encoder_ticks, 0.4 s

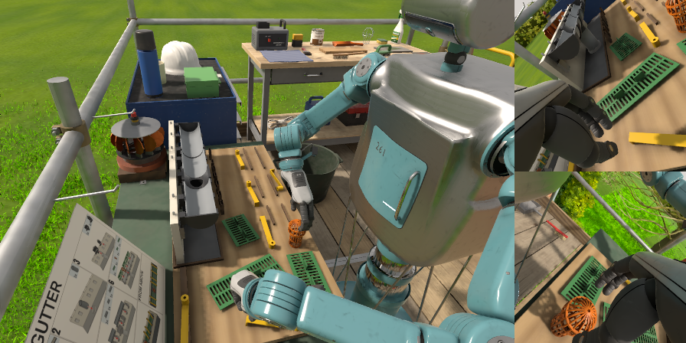R joints 32 34 -46 126 63 -79 -27, 324 -65 875, 0 1 -100, 1 100 1, 67, tips 15 6 124, 24 88 125, 7 88 125. L joints 51 36 -48 85 78 -66 -41, 522 160 856, -1 -2 -100, -33 94 -1, 16, tips 15 -31 124, 24 -63 125, 6 -62 125. Torso joints 312. Base. Camera 615 507 1456, -23 -79 -57, -97 25 4
2410,2439,1528,3480,2759,1151,1744,67,15,6,124,24,88,125,7,88,125,2630,2456,1503,3010,2933,1293,1579,16,15,-31,124,24,-63,125,6,-62,125,312,0,0,2048

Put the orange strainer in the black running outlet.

2377,2442,1510,3444,2731,1199,1701,67,15,7,124,24,88,125,7,88,125,2629,2456,1503,3010,2933,1293,1579,16,15,-31,124,24,-62,125,6,-62,125,312,0,0,2048
